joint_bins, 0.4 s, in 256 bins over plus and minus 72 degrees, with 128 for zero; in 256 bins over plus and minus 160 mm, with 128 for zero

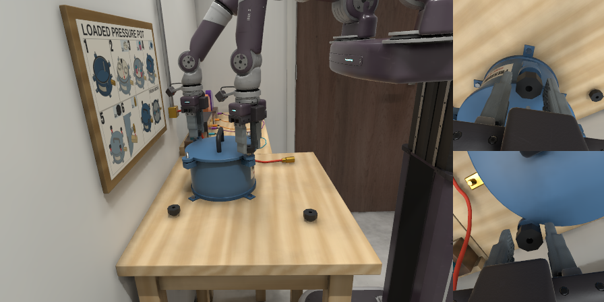R joints -7 67 14 60 0 39 -159, 566 -128 979, 0 0 -100, 24 97 0, 43. L joints -23 48 21 101 0 9 158, 395 45 980, 1 0 -100, 71 70 0, 43. Torso joints 912. Base. Camera 396 799 1243, 8 -94 -34, -100 -6 -7

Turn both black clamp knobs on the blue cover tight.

128 128 128 128 128 128 128 1 128 128 128 128 128 128 128 0 128 128 128 128
